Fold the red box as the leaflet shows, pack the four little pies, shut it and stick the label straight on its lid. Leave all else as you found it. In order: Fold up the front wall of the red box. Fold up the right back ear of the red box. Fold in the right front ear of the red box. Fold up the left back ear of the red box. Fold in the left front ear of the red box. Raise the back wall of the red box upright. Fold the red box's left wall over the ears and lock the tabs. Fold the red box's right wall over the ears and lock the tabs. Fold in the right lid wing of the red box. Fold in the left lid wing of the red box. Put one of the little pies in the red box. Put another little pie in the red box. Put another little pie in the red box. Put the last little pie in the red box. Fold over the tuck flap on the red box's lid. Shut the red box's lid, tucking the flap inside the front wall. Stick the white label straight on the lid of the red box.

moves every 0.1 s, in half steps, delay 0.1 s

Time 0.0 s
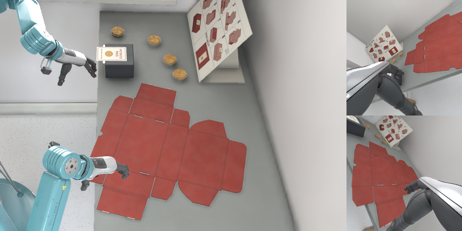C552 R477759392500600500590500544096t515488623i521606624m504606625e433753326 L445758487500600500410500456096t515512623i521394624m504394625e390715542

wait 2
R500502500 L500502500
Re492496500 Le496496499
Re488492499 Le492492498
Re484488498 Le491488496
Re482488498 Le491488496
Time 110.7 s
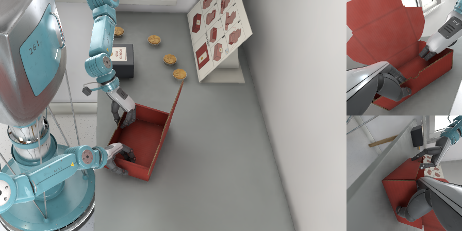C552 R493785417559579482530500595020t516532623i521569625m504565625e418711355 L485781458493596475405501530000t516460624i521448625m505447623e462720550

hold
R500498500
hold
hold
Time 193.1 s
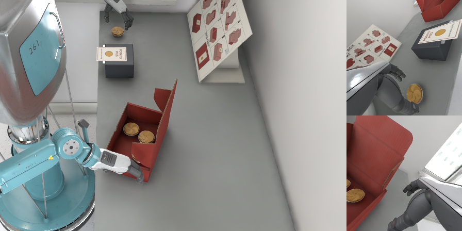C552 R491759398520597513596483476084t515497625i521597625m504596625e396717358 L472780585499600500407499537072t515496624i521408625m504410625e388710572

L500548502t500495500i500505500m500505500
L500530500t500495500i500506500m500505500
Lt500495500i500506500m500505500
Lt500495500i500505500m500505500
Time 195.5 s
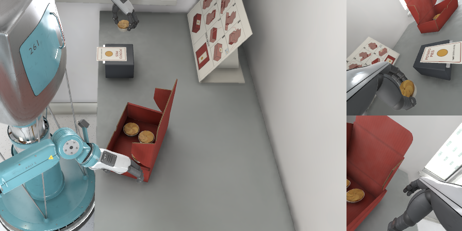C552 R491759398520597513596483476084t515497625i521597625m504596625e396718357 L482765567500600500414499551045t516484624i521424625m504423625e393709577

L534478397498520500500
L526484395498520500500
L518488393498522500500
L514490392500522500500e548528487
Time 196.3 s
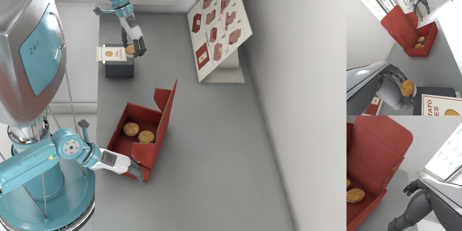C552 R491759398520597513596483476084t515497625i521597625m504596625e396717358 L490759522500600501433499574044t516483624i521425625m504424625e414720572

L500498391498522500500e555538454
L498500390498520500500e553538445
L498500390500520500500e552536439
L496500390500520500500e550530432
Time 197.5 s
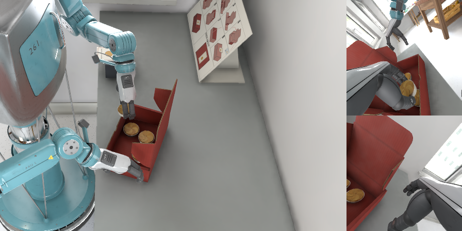C552 R491759398521597513596483476084t515497625i521597625m504596625e396717358 L488761453500600501472499596043t516482624i521425625m504424625e447732532

L496544406498518501500e551482451
L497564421498516501500
L497586452
L499596479498504500500
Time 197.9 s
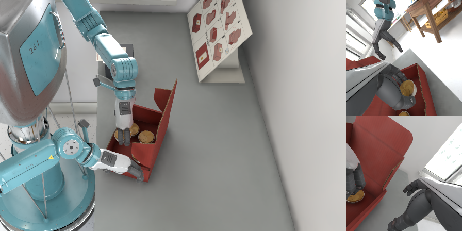C552 R491759398520597513596483476084t515497625i521597625m504596625e396717358 L487771435500600501485499599042t516482624i521425625m504424625e453730522

L499576498
L498544501t499496500i500504500m500502500
L500526502
L500522502
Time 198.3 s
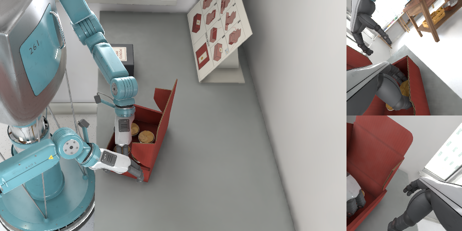C552 R491759398520597513596483476084t515497625i521597625m504596625e396717358 L487784434500600500486500599042t515482624i521425625m504424625e452730520

L500514502
Lt500494500m500503500
hold
hold
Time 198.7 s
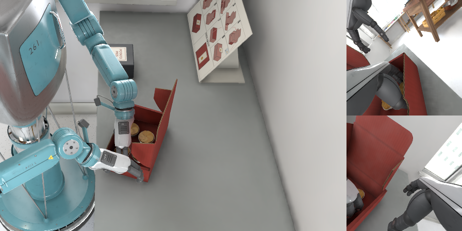C552 R491759398521597513596483476084t515497625i521597625m504596625e396717358 L486787434500600500486500599040t515481624i521427626m504425625e451731520

Lt501495499i500504499m500503499
hold
R502498499502498499500t500502500i500497500m500497501 Lt501496500i500503500m500502500
R507482496515498498500t500507500i500491500m500491501 Lt500499500i500501500m500500501
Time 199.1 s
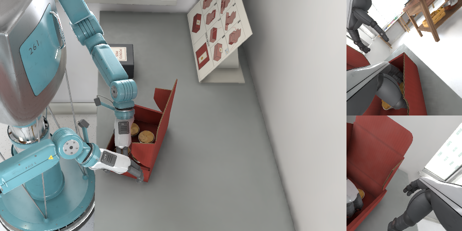C552 R491759398520597513596483476084t515497625i521597625m504596625e396717358 L486787434500600500485500599039t515481624i521427625m504426625e451731520

R515464491529500499500t500511500i500488500m500488500 Lt499500500i500499500m500499500
R521452489535500498500t500510500i500488500m500488500 L500500498t500501500i500498500m500498500
R521452489536498496500t500510500i500488500m500488500 Lt500502500i500497500m500497500
R521452489538498497500t500510500i500495500m500495500 L500498498t500503500i500497500m500497500
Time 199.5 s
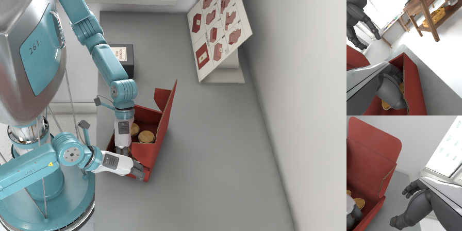C552 R494751397522592532596486474059t516509625i521583625m504583626e396711351 L487787434500600500485500599042t515482625i521426625m504424626e451731520

R519452490538498497500t500509500i500495500m500495500 L500490500t500506500i500493500m500495500
R521452489536500496500t500500499m500498500 L500454500t500510500i500489500m500490500
R521454491536500496500t500501499i500494499m500495499 L502418500500498500500t500511500i500488500m500489500
R520454493538498497500t500502500i500498500m500498500 L500410500500490502500
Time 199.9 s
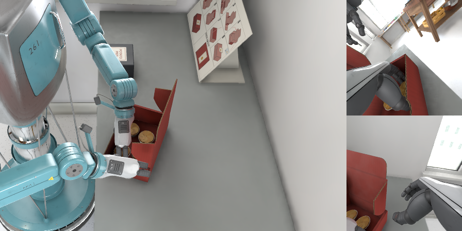C552 R498741396524580555596491472045t516516624i521576625m504576626e397705346 L487781434500600500485500599059t515490625i522416626m504416626e452730521

R520454493538498497500t500504500i500499500m500499500 L498426501497482503500
R520456495535498498500t500501500i500501500 L497450503497474505500
R521458497535500498500t500501500 L499466506496466507500e493504513
R524458504538500497500 L497474505494462507500e496502516
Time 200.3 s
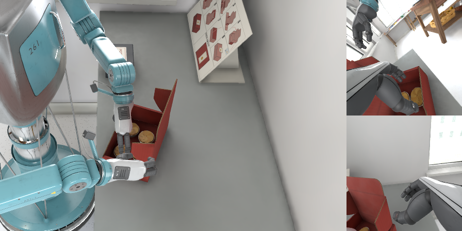C552 R503731395524563574596497471041t516518624i521574625m504575625e399700343 L486767434497600498471501596071t515496625i522410626m504410626e451731523

R525462514536500496500 L496476507494462507500e498502518
R527472542528498497500 L492478508494464507500e485506513
R526482560517498498500 L489480512494464507500e483508512
R517492547508500500500 L486484515494462507500e480508516
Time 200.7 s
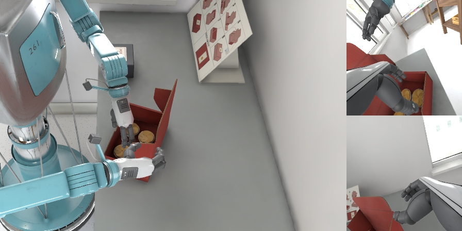C552 R508723401525544586596501472041t516519624i521575625m504575625e404704346 L485762436494599492446503584071t515496625i522410626m504410626e448732526

L483490518494462507500e470510513
R500500502 L481494518494462507500e457512508
L479500518494462507500e463510509
R500500500 L481502520494462507500e470508513
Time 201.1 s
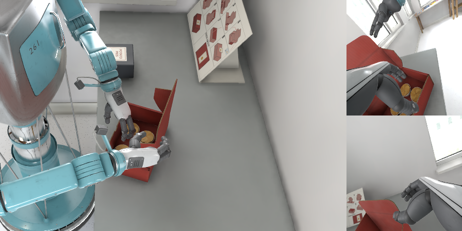C552 R510722405525542587596502472041t516519624i521575625m504575625e405705347 L481760439492599486425503566071t515496625i522410626m504410626e441734528

L483506520494464507500e465508510
L481508520494464507500e452510503
L481512518494464507500e447510497
L484526515497468505500e449508498
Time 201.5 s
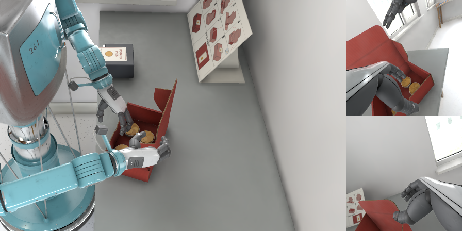C552 R510722405525542587596502472041t516519624i521575625m504575625e405706347 L477761443491597479410502543071t515496625i522410626m504410626e432736530

L489538510497474503500e457504498
L495530505498484501500e475502500
Le492500500
L500502500
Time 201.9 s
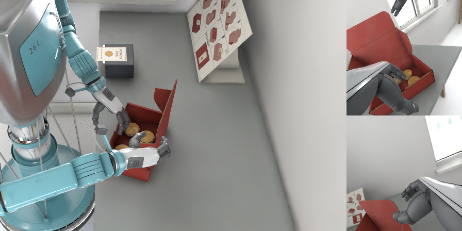C552 R510722405525542587596502472041t516519624i521575625m504575625e405706347 L476767445493597475404500528071t515496625i522410626m504410626e426737530

hold
hold
R503500505t499505500i500496500m500495500 L500512500t500495500i500505500m500506500
R506500510500498500500 L500524500t500489500i500511500m500511500
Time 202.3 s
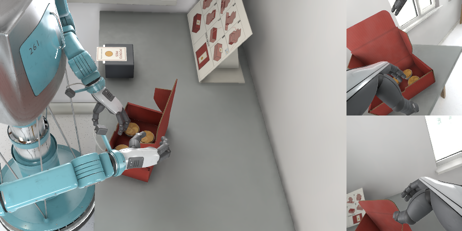C552 R510722405525542587596502472040t516519624i521575625m504574625e406706348 L476767445493597475404500528070t515496625i522410626m504410626e426737530

R509500523i500496500m500495500 L500530500t500489500i500511500m500512500
R512500536t500504500i500496500m500495500 L502530499500498502500t500490500i500510500m500505500
R512500542t500504500m500495500 L502532499t500497500m500505500
R511500540t500504500i500497500m500495500 L500528498t500498500
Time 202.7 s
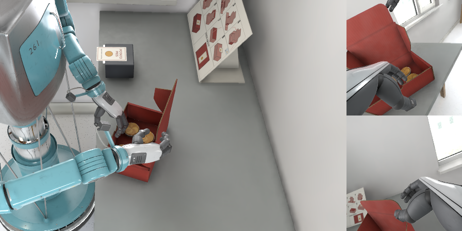C552 R512722411524542587596502473028t515525624i521569625m504567625e409709351 L476773444492597475404499528046t515484625i521424626m504422626e426737530

R506500526t500504500i500497500m500495500 L500518500i500502500m500502500
Rt500504500i500497500m500495500 Lt501492499i499505499m500503499
Rt500504500i500496500m500495500 L500500500t500499500i500501500m500501500
Rt500504500m500495500 Lt500499500i500498500
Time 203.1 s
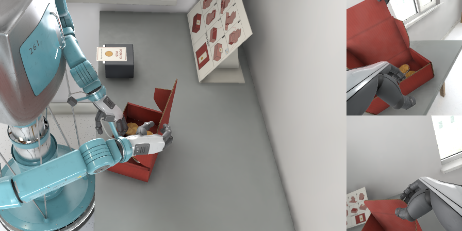C552 R513722415524542587596502473019t515530624i521565625m504561625e411711353 L476777444492597475404499528038t515480624i521428625m504426625e425737530

Rt500504500i500496500m500495500 Lt500502500m500499500
Rt500504500i500496500m500495500
Rt500504500i500496500m500494500
R500500500500500498500t500504500i500496500m500495500
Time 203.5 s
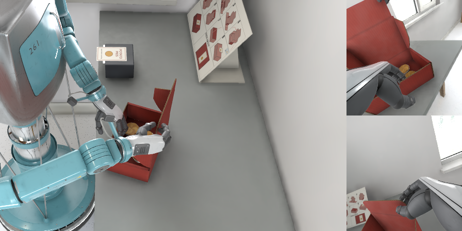C552 R513722415524542587596502473008t515534624i521561625m504555626e411711353 L476776444492597475404499528041t515481624i521425625m504425625e425737530

R498500501497500487500t500504500i500496500e493498496
R496500501492500473500t500501500i500496500m500499499
R493500502490500465500t500499500i500496500
R493502502491500463500i500496500
